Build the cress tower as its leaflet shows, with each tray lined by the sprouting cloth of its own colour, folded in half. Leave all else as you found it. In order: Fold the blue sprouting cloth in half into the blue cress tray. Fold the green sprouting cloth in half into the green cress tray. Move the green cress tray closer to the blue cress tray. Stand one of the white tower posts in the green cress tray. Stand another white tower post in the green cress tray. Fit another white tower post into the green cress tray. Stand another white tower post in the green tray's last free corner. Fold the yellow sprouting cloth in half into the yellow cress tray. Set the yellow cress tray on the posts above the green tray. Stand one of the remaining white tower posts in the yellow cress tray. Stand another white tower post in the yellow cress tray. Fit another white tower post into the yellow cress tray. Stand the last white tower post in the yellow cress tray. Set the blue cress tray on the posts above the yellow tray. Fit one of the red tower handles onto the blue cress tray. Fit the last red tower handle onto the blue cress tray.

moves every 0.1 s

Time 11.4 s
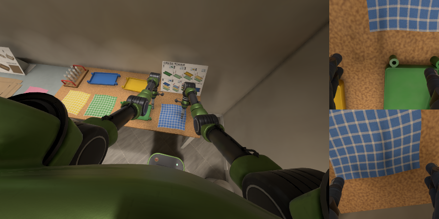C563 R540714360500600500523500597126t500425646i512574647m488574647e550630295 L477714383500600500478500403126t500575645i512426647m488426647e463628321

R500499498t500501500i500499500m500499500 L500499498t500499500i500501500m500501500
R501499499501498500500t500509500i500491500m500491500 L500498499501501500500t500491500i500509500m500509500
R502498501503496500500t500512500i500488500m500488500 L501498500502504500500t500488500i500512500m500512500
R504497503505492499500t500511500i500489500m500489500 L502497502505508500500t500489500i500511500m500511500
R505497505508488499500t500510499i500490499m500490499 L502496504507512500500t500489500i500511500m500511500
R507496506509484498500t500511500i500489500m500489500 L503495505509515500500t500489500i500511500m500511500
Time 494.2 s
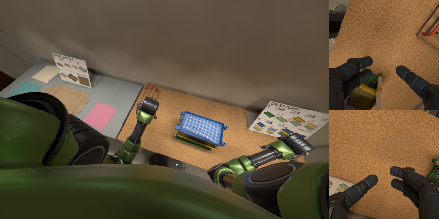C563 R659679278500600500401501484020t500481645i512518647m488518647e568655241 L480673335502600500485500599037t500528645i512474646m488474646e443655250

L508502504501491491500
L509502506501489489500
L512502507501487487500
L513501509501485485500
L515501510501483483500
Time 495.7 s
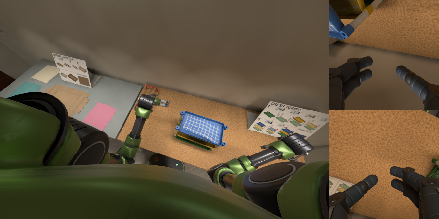C563 R658679278500600500401501484020t500481645i512518647m488518647e568655241 L499669357564568535427540556037t500528645i512474646m488474646e445655253

L497484538498464466500
L491484538498463465500
L485484540497462464500
L479485539497461463500
L473487539496460462500
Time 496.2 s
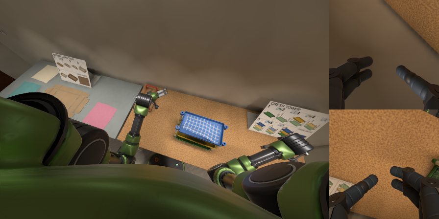C563 R658679278500600500401501484020t500481645i512518647m488518647e568655241 L496662374564537568438576517037t500528645i512474646m488474646e447656255

L467489536495459461500
L462492534495459460500
L457496531494458460500
L453500527494458459500
L450505523493458459500
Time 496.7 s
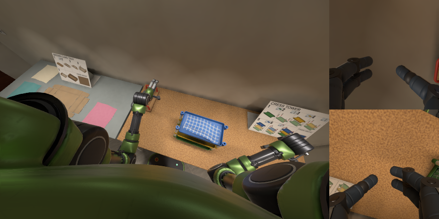C563 R658679278500600500401501484020t500481645i512518647m488518647e568655241 L480659388530516594487598488037t500528645i512474646m488474646e448656257

L448510518493458459500
L448514513492459459500
L449519508492459459500
L452523504492459459500
L455526499492460459500
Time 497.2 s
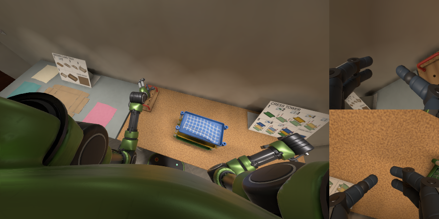C563 R658679278500600500401501484020t500481645i512518647m488518647e568655241 L459665394484522596550586489037t500528645i512474646m488474646e448656259

L459529496491461459500
L464531492491462459500
L469532490491463460500
L475532488491464461500
L480531487491465462500
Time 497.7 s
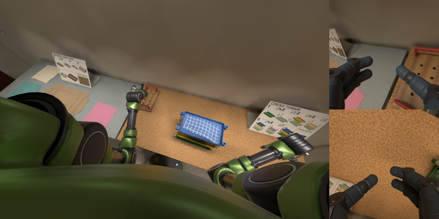C563 R658679278500600500401501484020t500481645i512518647m488518647e568655241 L444678391458551575587545519037t500528645i512474646m488474646e448656261

L485530486492466463500
L490529486492468464500
L494526486492469466500
L498524487492471467500
L501521489493473468500
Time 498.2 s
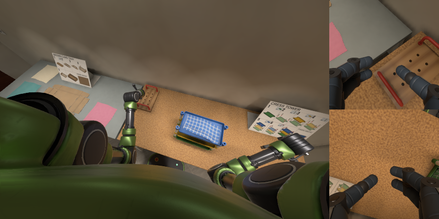C563 R658679278500600500401501484020t500481645i512518647m488518647e568655241 L440690385462579548583506555037t500528645i512474646m488474646e448656263

L503518490494475470500
L505515491494477472500
L506512492494478474500
L506511494495480476500
L507508496496482478500
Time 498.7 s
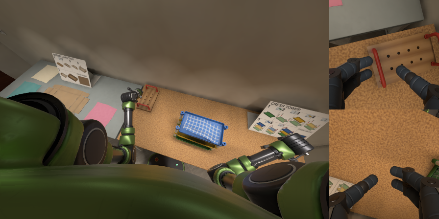C563 R658679278500600500401501484020t500481645i512518647m488518647e568655241 L443697382484593532558483580037t500528645i512474646m488474646e448656264

L507506497496484480500
L506504497496486482500
L505503498497488484500
L504502498498490487500
L503501499498492490500
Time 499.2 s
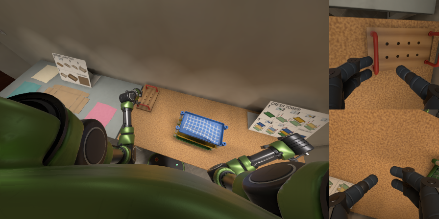C563 R658679278500600500401501484020t500481645i512518647m488518647e568655241 L446699381501597526537476590037t500528645i512474646m488474646e448656265

L503501499498494492500
L502500499499496495500
hold
hold
hold
hold
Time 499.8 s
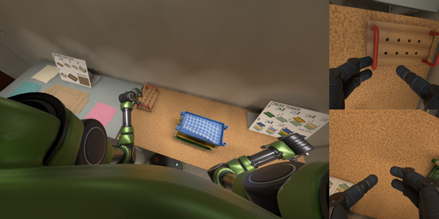C563 R658679278500600500401501484020t500481645i512518647m488518647e568655241 L447699381507597525529474592037t500528645i512474646m488474646e448656265

R499503499e500503500 L499503499e500503501
R499510499e500511500 L499510499e500511501
R499520499e500520500 L499520499e500520501
R499527499e500526500 L499527499e500526501
R500529499e500528500 L499530500e500528501
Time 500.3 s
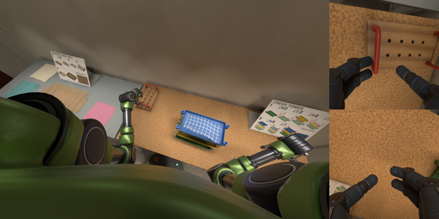C563 R661681273500600500401501484020t500481645i512518647m488518647e571655237 L450702377507597525529474592037t500528645i512474646m488474646e451656261

R500526499e501528500 L500526500e500528501
R500518499e501521501 L500518499e500522501
L500509499
R499502499
hold
L499500499
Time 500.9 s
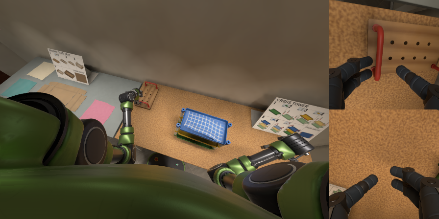C562 R660677276501600500401501483020t500481645i512518647m488518647e570653239 L448698378507597525528474592037t500528645i512474646m488474646e449654262

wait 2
L499501499
L499503499
L499507499500500499500
L499509499
L499511499
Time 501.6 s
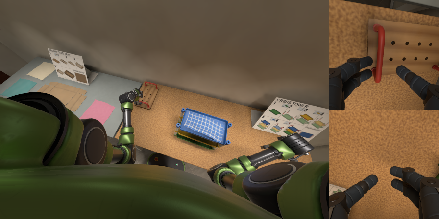C562 R658679272500600500401501486020t500481645i512518647m488518647e566656237 L448703379508597524530474592037t500528645i512474646m488474646e447656264

L499511499
L499512499
L499512499
L499512500
L499511500
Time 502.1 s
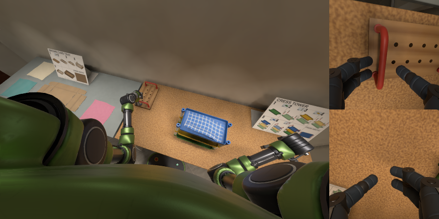C562 R658679272500600500401501486020t500481645i512518647m488518647e566656237 L448707380508597524530474592037t500528645i512474646m488474646e447656264

L499511500
L500511499
L500510499
L500507499
hold
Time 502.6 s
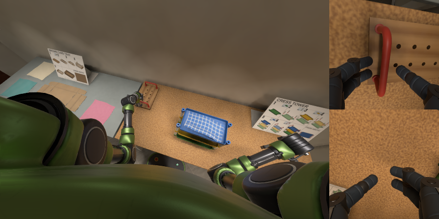C562 R658679272501600500401501486020t500481645i512518647m488518647e566656237 L448711380508597524530474592037t500528645i512474646m488474646e447656264

hold
hold
L499500499
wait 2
Lt500495500i500504500m500505500
hold
Li500504500
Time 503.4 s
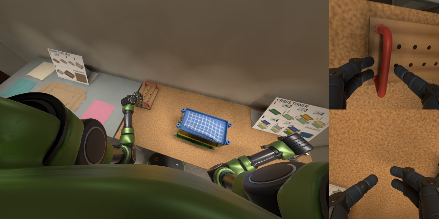C562 R658679272500600500401501486020t500481645i512518647m488518647e566656237 L448712380508597524530474592030t500524645i512477646m488477646e447656264

Lt500495500i500504500m500505500
Li500504500m500505500
Lt500496500i500504500m500505500
Lt500495500i500504500m500505500
Li500504500m500505500
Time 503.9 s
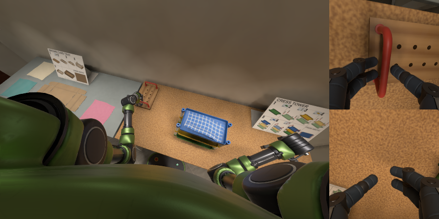C562 R658679272500600500401501486020t500481645i512518647m488518647e566656237 L448712380508597524530474592018t500518645i512482646m488484647e447656264

Lt500496500i500504500m500505500
Lt500495500i500504500m500505500
Li500504500m500505500
Lt500501500i500504500m500501500
Lt500501500i500504501
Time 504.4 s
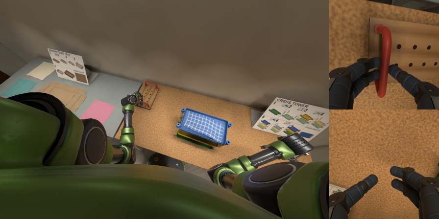C562 R658679272500600500401501486020t500481645i512518647m488518647e566656237 L448712380508597524530474592011t500515646i512487646m488488647e447656264

Li500504500m500500499
Li500505500
Lt500488495i500508496m500510496
Lt500476488i500517492m500519492
Lt500468480i500524486m500525487
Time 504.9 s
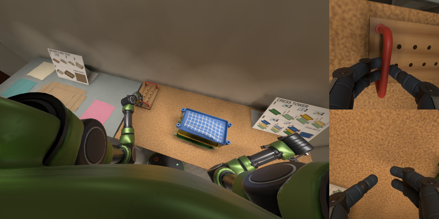C562 R658679272500600500401501486020t500481645i512518647m488518647e566656237 L448712380508597524530474592006t500513644i512490646m488490646e447656264

Lt500470482
hold
Lt500472484
Lm500524488
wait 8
L500497499
L500495499
L500493499
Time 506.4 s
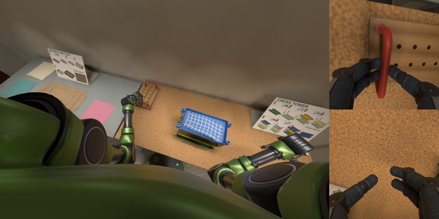C562 R658679272501600500401501486020t500481645i512518647m488518647e566656237 L448711380508597524530474592005t500512644i512490646m488490646e447656264

L499492499
L499491500
L499491500t500473484m500525487
L499491500
L499492499
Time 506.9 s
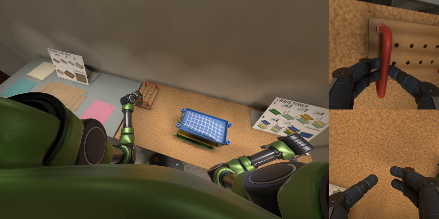C562 R658679272501600500401501486020t500481645i512518647m488518647e566656237 L448708380508597524530474592005t500512644i512490646m488490646e447656264

L500490499
L500490499500501500500
L500491499
hold
hold
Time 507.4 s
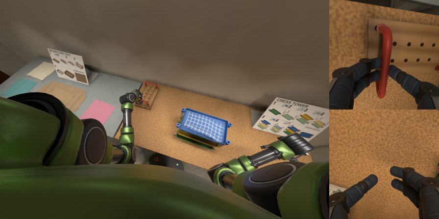C562 R658679272501600500401501486020t500481645i512518647m488518647e566656237 L448705380509597524531474591005t500512644i512490646m488490646e447656264

hold
hold
L501492498
L502484498500501500500
L505475497
L507469496500502500500
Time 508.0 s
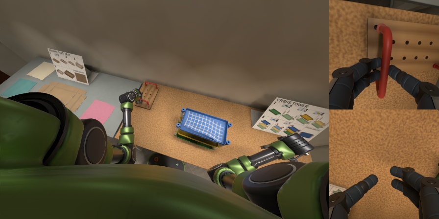C562 R658679272501600500401501486020t500481645i512518647m488518647e566656237 L449701379509597524532474591005t500512644i512490646m488490646e447656264

L511463495500503500500
L514460493500504500500
L518457492500506500500
L521455490500509500500
L525453488500512500500
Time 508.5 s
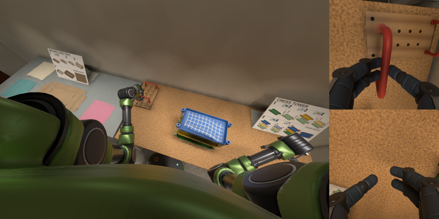C562 R658679272501600500401501486020t500481645i512518647m488518647e566656237 L455685377510597524538474589005t500512644i512490646m488490646e447656264

L530451485500515500500t500473485i500524487m500526486
L536451482499516500500
L541451480499516500500
L545453478499516499500
L548456477499516499500
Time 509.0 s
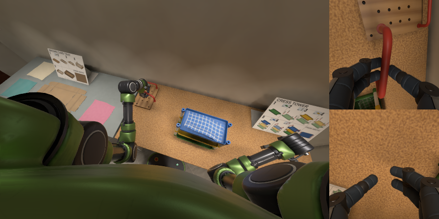C562 R658679272501600500401501486020t500481645i512518647m488518647e566656237 L469666370514597521556475579005t500512644i512490646m488490646e448656268

L549461476499516499500
L550466476499517500500
L550472476500518500500
L551477476500520500500
L552481476499521500500
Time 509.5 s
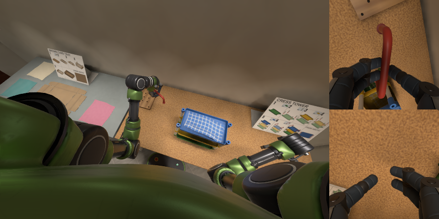C562 R658680272501600500401501486020t500481645i512518647m488518647e566656237 L490652360518597517573475564005t500512644i512490646m488490646e451655273

L554483475499522500500
L556486475499522500500
L557489474499522499500
L557493474499521499500
L557496472499521499500
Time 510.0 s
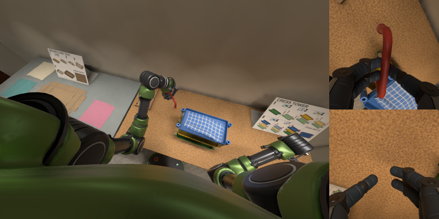C562 R658680272501600500401501486020t500481645i512518647m488518647e566656237 L513647350522597509589476539005t500512644i512490646m488490646e457654279

L556498472500519500500
L556499470500518500500t500474486
L555499469500517500500
L555499468499517499500
L554499467499517499500
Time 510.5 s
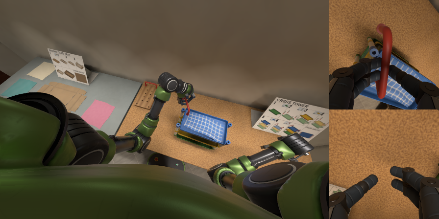C562 R658680272500600500401501486020t500481645i512518647m488518647e566656237 L536647338523597503596477515005t500512644i512490646m488490646e465652281

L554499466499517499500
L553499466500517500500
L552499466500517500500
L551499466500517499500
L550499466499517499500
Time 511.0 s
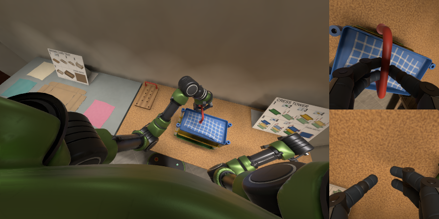C562 R658680272500600500401501486020t500481645i512518647m488518647e566656237 L557647324522597497597478492005t500512644i512490646m488490646e475649283

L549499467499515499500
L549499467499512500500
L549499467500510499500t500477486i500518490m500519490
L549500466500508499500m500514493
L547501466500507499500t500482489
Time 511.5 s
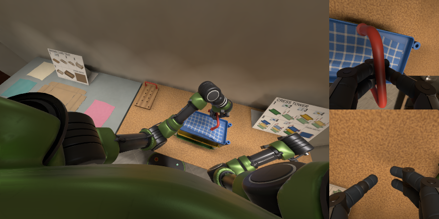C562 R657680272500600500401501486020t500481645i512518647m488518647e566656237 L578647311522597493594477476000t500502639i512499642m488500642e487644282

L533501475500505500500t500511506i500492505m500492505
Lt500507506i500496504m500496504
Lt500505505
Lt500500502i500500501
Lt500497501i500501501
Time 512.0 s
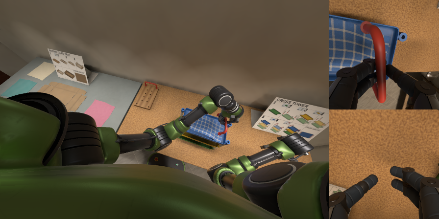C562 R657680272500600500401500486020t500481645i512518647m488518647e565656238 L586648305521597492593478471000t500508645i512495646m488495646e491642281

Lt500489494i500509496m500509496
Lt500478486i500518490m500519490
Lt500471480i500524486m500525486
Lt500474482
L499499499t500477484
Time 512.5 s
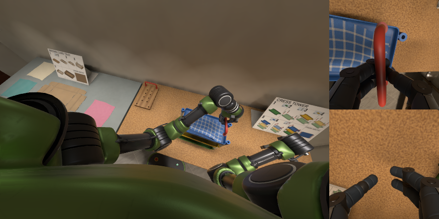C562 R657680272500600500401500486020t500481645i512518647m488518647e566656237 L586648305521597492593477472000t500499641i512501644m488501644e492642281

L500499498t500479485
L501500498m500519489
L503500496500501499500
L505500496499502498500
L506500494i500518489
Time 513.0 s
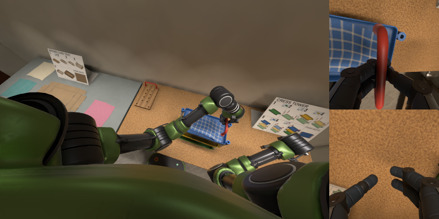C562 R657680272500600500401500486020t500481645i512518647m488518647e566656237 L587648304522597491593477471000t500499641i512501644m488502644e492642281

L507501494499503497500
L508502493499503497500
L509502493499503497500
L510502492498503497500
L511502492498504496500
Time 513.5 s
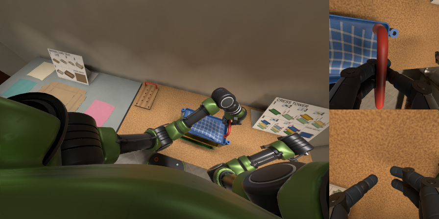C562 R657680272500600500401500486020t500481645i512518647m488518647e566656237 L591649302525596489591473468000t500499641i512501644m488502644e493641281

L511503492498504496500
L510502493498504495500
L509503493498504496500
L508503493498504496500
L508503494498504496500
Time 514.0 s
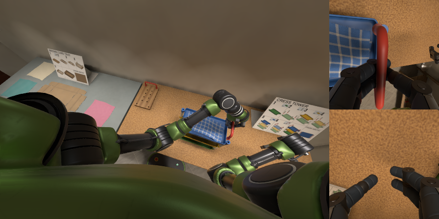C562 R657680272500600500401500486020t500481645i512518647m488518647e566656237 L596650299529594484587467464000t500499641i512501644m488502644e494641281

L507503494498504496500
L506503495498504496500
L506503495498504496500
L505503495499504496500
L505503495499503497500
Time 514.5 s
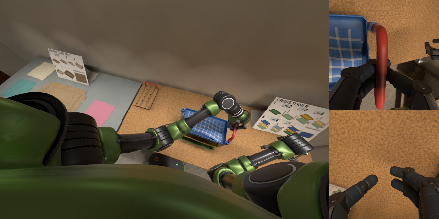C562 R657680272500600500401500486020t500481645i512518647m488518647e566656237 L599652297533592480583462460000t500499641i512501644m488502644e494641281

L505503495
L504503495500501499500
L504503496
L503503496500501500500
hold
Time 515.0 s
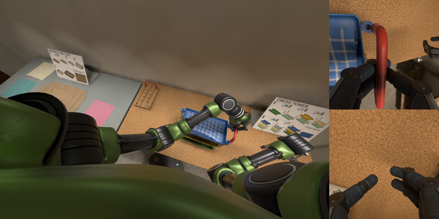C562 R657680272500600500401500486020t500481645i512518647m488518647e566656237 L601653295534592479582460458000t500499641i512501644m488502644e495640281

L501502498500501500500
L500501498
hold
hold
hold
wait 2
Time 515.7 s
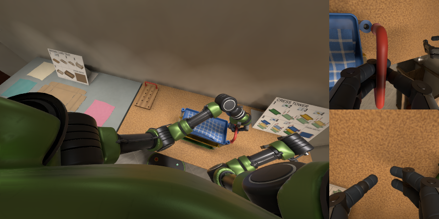C562 R657680272500600500401500486020t500481645i512518647m488518647e566656237 L602654295534592478581460458000t500499641i512501644m488502644e495640281

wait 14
L498499499501500501500
L498499499501499502500
L499499499502499502500
L499500499502499503500
L499500499502499504500
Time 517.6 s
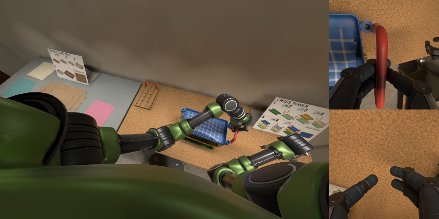C562 R657680272500600500401500486020t500481645i512518647m488518647e566656237 L602654295531593481583463458000t500499641i512501644m488502644e496640280

L499501499503498504500
L499501499503498504500
L499501499503498504500
L499500499503498505500
L499500498503498505500
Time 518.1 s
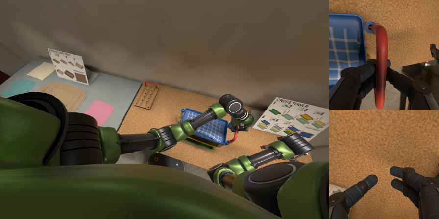C562 R657680272500600500401500486020t500481645i512518647m488518647e566656237 L602655295526595485586470459000t500499641i512501644m488502644e498639280

L499500498503498505500
L499501499503498505500
L499501499503498504500
L499501499503499504500
L499500499503499503500
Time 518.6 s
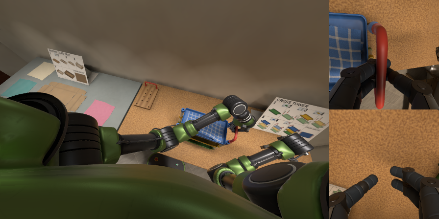C562 R657680272500600500401500486020t500481645i512518647m488518647e566656237 L602656295520597490589477460000t500499641i512501644m488502644e500637279

hold
L499499499501499502500
hold
hold
L498500499
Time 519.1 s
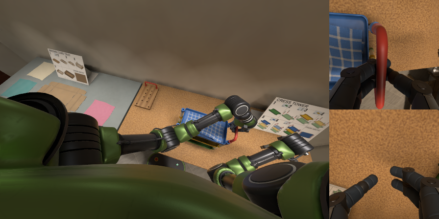C562 R657680272500600500401500486020t500481645i512518647m488518647e566656237 L602656295518598491589480460000t500499641i512501644m488502644e501637279

hold
hold
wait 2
L499499499501500500500
L499500499
L499500499501500501500
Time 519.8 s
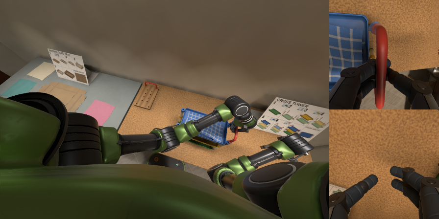C562 R657680272500600500401500486020t500481645i512518647m488518647e566656237 L602656295518598491590480460000t500499641i512501644m488502644e501637279

L499501500501500501500
L499501500
L499502499
L499502499
L498502499
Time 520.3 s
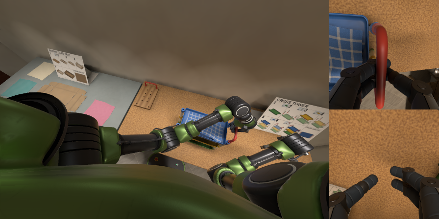C562 R657680272500600500401500486020t500481645i512518647m488518647e566656237 L602657295517598492590481460000t500499641i512501644m488502644e501637278

L498502499
L498502499
L498502499
L499503499
L499503499
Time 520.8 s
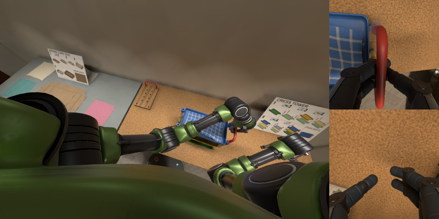C562 R657680272500600500401500486020t500481645i512518647m488518647e566656237 L602658295517598492590481460000t500499641i512501644m488502644e501637278

L499503499
L498503499
L498503499501500500500
L498503500
L499502499
